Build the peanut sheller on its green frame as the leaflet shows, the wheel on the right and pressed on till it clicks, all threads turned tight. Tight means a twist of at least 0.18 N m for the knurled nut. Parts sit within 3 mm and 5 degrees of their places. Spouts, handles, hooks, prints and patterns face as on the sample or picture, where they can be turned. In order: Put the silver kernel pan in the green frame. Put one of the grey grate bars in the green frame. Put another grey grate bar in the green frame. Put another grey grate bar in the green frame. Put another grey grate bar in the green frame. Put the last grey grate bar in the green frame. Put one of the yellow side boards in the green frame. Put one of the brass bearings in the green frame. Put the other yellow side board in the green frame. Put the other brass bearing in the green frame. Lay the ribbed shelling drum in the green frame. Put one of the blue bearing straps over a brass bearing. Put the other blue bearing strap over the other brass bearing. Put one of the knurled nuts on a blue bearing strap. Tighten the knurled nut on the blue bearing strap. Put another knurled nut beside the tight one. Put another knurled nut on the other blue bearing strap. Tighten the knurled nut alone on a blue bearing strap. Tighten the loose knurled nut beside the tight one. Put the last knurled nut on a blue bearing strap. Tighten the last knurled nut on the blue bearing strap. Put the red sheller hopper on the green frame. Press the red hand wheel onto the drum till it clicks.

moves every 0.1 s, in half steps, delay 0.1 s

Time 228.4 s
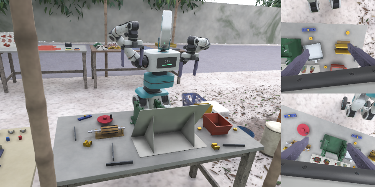C522 R491589600500600500589500546128e453544661 L597609624500600500589500546128e639555685

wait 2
R503502499498502499500
R503506497497504497500
R507508494498506495500
R510512491497510492500
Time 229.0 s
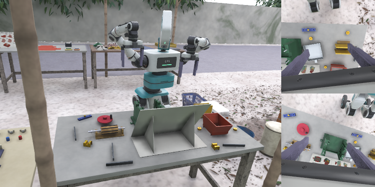C522 R492590599502600499590499544128e453544661 L597609624500600500589500546128e639555685

R514516491495514491500
R517518490494516489500
R522518489493518484500
R527520487494520483500
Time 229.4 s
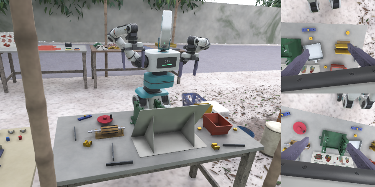C522 R495593597509599494594494534128e450546662 L597609624500600500589500546128e639555685

R533522487493522480500
R539522488493524475500
R544522487495528474500e473528502
R550520488497530471500e472532500
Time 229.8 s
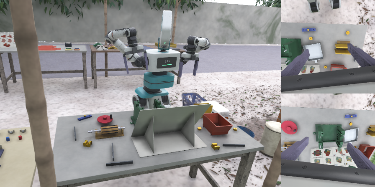C522 R503598595524596486596479517128e446550663 L597609624500600500589500546128e639555685

R559518491499530465500
R565514498502530462500
R573510501506530459500e471538501
R580504504507532455500e471544497
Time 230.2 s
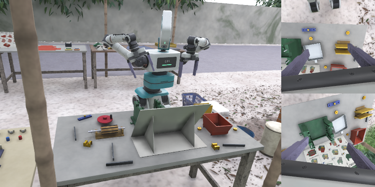C522 R517602593544587479588454494128e440557664 L597609624500600500589500546128e639555685

R585496508509530450500e473546498
R586484506508526447500e474548496
R578474494498518452500e476546495
R561464472480510460500e484540491
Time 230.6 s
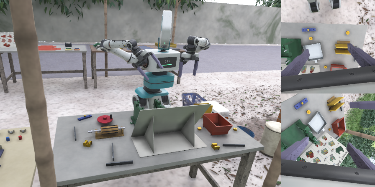C522 R536600595569567472562426474128e434566663 L597609624500600500589500546128e639555685

R539452447455502471500e488534491
R517440425428496486500e492526493
R502426415405494501500e493518495
R493416422392492513500e495514496
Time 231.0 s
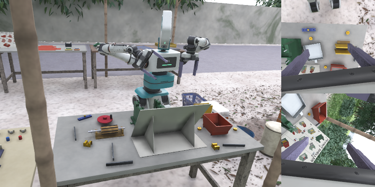C522 R543589582579537451547412510128e431574661 L597609624500600500589500546128e639555685

R488408439384492520500e497512497
R489406463381494523500e496512499
R493410491383496524500e498510499
R496418511387498524500
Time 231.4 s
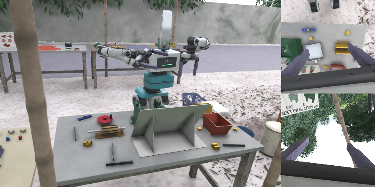C522 R541568570580496440554461574128e430578659 L597609624500600500589500546128e639555685

R497432529393498524500
R497444535399502522500e495540485
R503460542401502521500e494554478
R512476550406500520500e500550472
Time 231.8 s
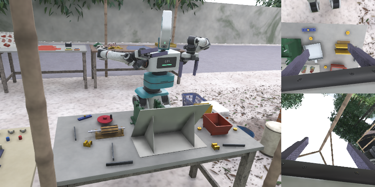C522 R541554577584467457554536576128e429583657 L597609624500600500589500546128e639555685

R520492558408500519500e502546473
R526508564408498519500e509542467
R532526566408496519500e510540465
R539544569410494520500e514536465
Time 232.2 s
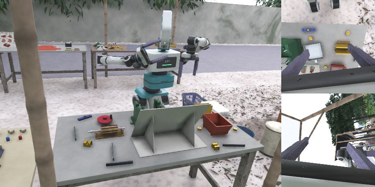C522 R546554591590458486544584531128e430594651 L597609624500600500589500546128e639555685

R541558570412492521500
R540570572413488519500
R537576575413482517500e522522461 Le502500501
R534584576415476518500e524516460
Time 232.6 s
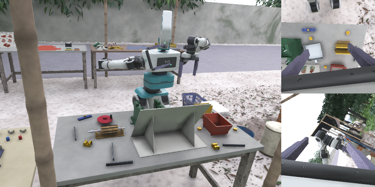C522 R554568607594472518532590471128e434601643 L597609624500600500589500546128e639555685

R530594581411470518500e529512455
R523600572416466520500e531506454
R511600558421464520500e535498456
R502602544423462521500e537494457
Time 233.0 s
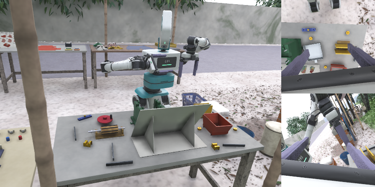C522 R560588623588506548535560428128e440603634 L597609624500600500589500546128e639555685

R493602527426462522500e536488458
R484598509432464525500e536484463
R477590493438466527500e534478468 Le499498502
R472580478439466528500e535472471
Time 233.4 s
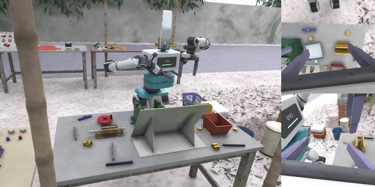C522 R557610628568548555551523417128e448601626 L597609624500600500589500546128e639555685

R467568465443468529500e531472476
R463556457450472529500e530470480
R461544452454474529500e529472481
R461532448457476528500e528474483
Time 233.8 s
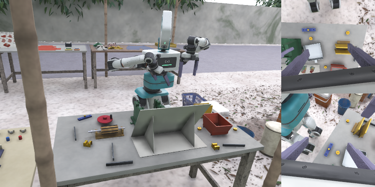C522 R550625620542581541568502427128e455595621 L597609624500600500589500546128e639555685

R463522447461480527500e524472488
R464512449466484525500e523474490
R465504452471486525500e520474493
R468498457474488522500e517472496
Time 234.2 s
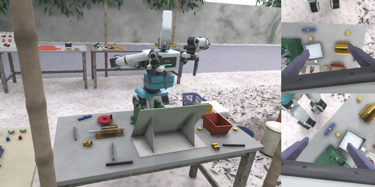C522 R542629608520596520579497438128e461589618 L597609624500600500589500546128e639555685

R472494463477490519500
R476492469481492516500
R481492473486494514500
R487492480489496511500
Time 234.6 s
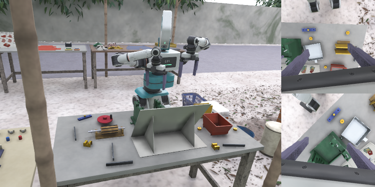C522 R536628600505600505583498445128e464585617 L597609624500600500589500546128e639555685

R490494487493498508500
R494498493496500505500
hold
hold
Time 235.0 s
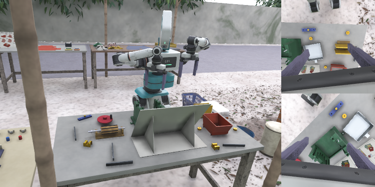C522 R534626597500600500584500446128e466583617 L597609624500600500589500546128e639555685

L500502500500502500460
L495510496499508502460
L491520490499518502460
L485534483499532502460
L477548476497542503460
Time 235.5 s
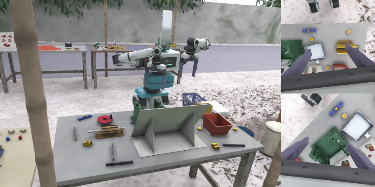C522 R534626597500600500584500446128e466583617 L596612623499600500592501540102e639556684

L473560472496552505460
L471566469493560506460
L470568467493562506460e496542473
L468568468492562503500e491540475
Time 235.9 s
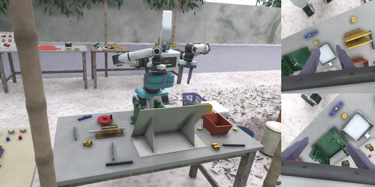C522 R534627597500600500584500446128e466583617 L591624617495600498600505501047e639565678

L468568468490560503500e491544475
L470568468491560505500e491550475
L472568467490562504500e488548476
L470570467488562502500e483548478
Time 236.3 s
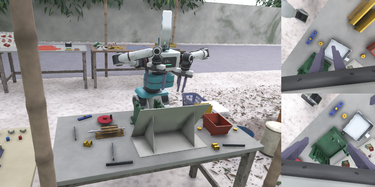C522 R534627597500600500584500446128e466583617 L584640610491599495589506455025e637575672

L470570468488560502500e480546479
L471568469488558502500
L479566477491544501500
L486562486493528501500
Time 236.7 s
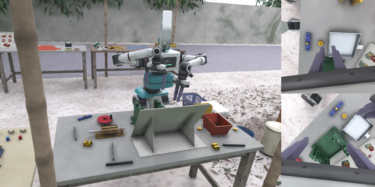C522 R534626597500600500584500446128e466583617 L578655602486599493559502419025e632586667

L492546493496514500500
L499530497
L500514500
hold
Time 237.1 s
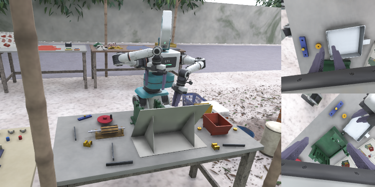C522 R534627597500600500584500446128e466583617 L576666600485599492548500412025e631593665

L500500500
hold
L500502500
L502514501
L502528501
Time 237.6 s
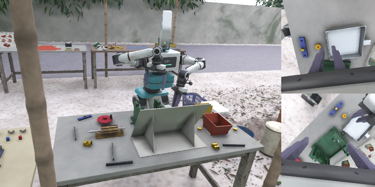C522 R534627597500600500584500446128e466583617 L576667600485599492548500412025e631594665

L500542500
L498546499
L500538500e498514499
L502528501
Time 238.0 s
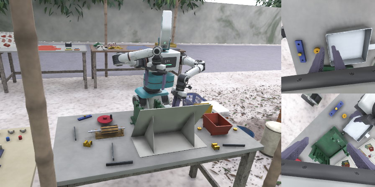C522 R534627597500600500584500446128e466583617 L576676600485599492548500412025e631598665

L500514500
hold
hold
L500500500500500500475
hold
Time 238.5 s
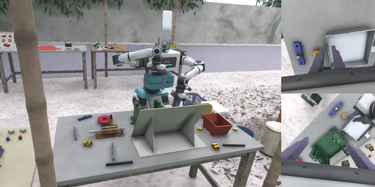C522 R534627597500600500584500446128e466583617 L576679600485599492548500412025e630600665

hold
hold
hold
hold
L500486500
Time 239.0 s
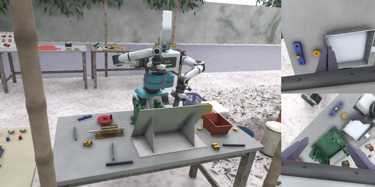C522 R534627597500600500584500446128e466583617 L576679600485599492548500412002e630600665

L501470503500502500500
L510456517498512499500
L520450536495524496500
L532456560494540493500
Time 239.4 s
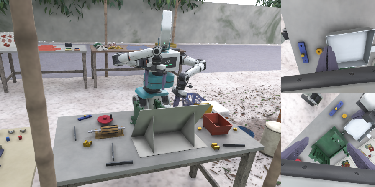C522 R534627597500600500584500446128e466583617 L577672603485599492542499409002e633597666

L542466579497554492500e569464536
L545472587497558490500
L544474589497558490500
L543472591497560490500
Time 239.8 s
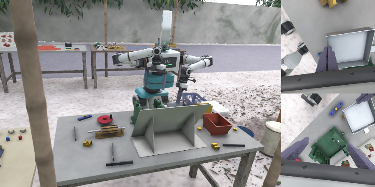C522 R534627597500600500584500446128e466583617 L586664621489599493503494400002e647589674

L546472589499560491500
L546474589499560491500e555478552
L546474589499560493500e549480554
L545474591500560494500e550486559
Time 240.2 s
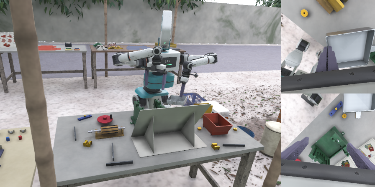C522 R534627597500600500584500446128e466583617 L596658641493600496458493410002e660585685

L546474589500560494500e546488562
L546474589501560492500
L543474586503558493500
L539476576504552495500
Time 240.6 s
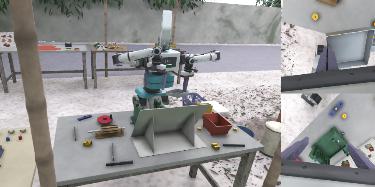C522 R534627597500600500584500446128e466583617 L606653661497600498421497438002e671582699

L533480563503542497500
L523486546501530498500
L514492529501520498500
L507496514503510499500
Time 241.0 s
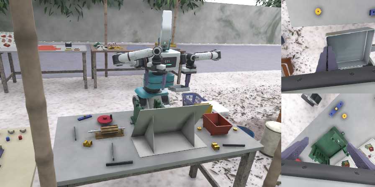C522 R534627597500600500584500446128e466583617 L612649673500600499407499463002e677582710

hold
hold
hold
B503500495
